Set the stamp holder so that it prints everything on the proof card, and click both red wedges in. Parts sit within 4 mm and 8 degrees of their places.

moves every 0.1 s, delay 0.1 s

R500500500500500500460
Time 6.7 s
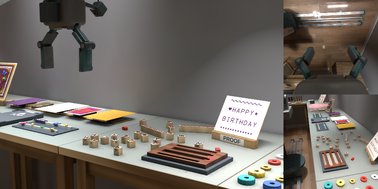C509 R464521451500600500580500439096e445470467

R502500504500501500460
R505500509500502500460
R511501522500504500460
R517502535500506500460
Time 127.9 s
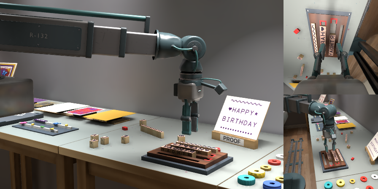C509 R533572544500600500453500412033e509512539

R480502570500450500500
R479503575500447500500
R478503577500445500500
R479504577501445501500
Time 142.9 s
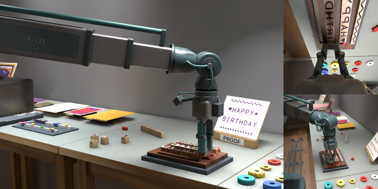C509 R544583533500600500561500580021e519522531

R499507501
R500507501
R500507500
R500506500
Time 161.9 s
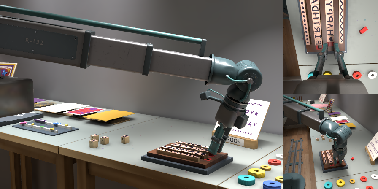C509 R552585538473594521561500579018e543527526

R498499501485500480500
R499500501490499486500
R500503500495500493500
R500506500498500497500
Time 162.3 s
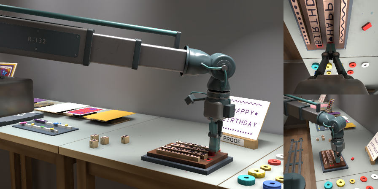C509 R551584539497600502561500579000e528523536

R500508500
R500508501
R500509500
R500512500
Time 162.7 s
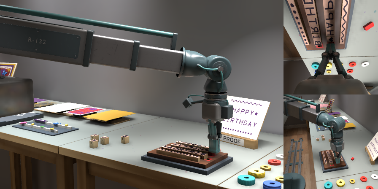C509 R551585539500600500561500579000e527524536

R500514500
R500514500
hold
hold
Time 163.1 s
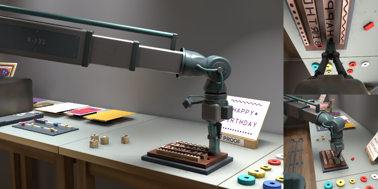C509 R551586539500600501561499579000e527525536

R500505501
R501496501499500500500
R501487503498502499500
R502479507497505496524
R503482515493511492500
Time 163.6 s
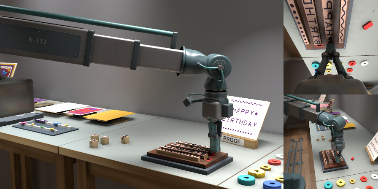C509 R552583539501600499562500578000e527523537

R507490525487518487500
R510497536480527483500
R511499544474533481500
R512499548469537481500
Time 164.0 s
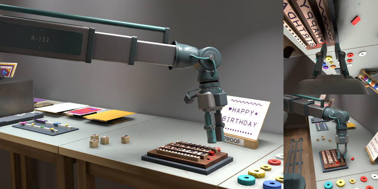C509 R554580548514597480579501561024e522520551

R512499549466537483500
R511499546467535487500
R509500541470531491500
R506505531477524495500
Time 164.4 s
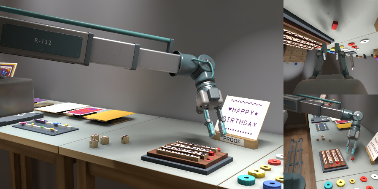C509 R558579565513577438598501521024e526529586

R504512520484516498500
R502515510492509500500
R500515503
R499512501
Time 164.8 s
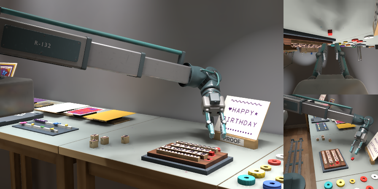C509 R559583572502564423600500502024e536540604

R500507500
hold
hold
R500501500
hold
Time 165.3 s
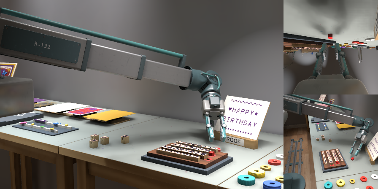C509 R559586572501564423600500502024e537543605

hold
R500507500
R500513500
R500517499
R500516499
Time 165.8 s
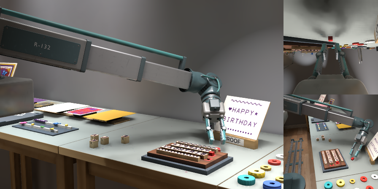C509 R559588572501564423600500502024e537545605

R500512500
R500508500500500500483
hold
R500502500
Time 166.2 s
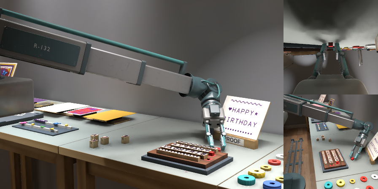C509 R559592572501564423600500502024e537549605

hold
hold
hold
hold
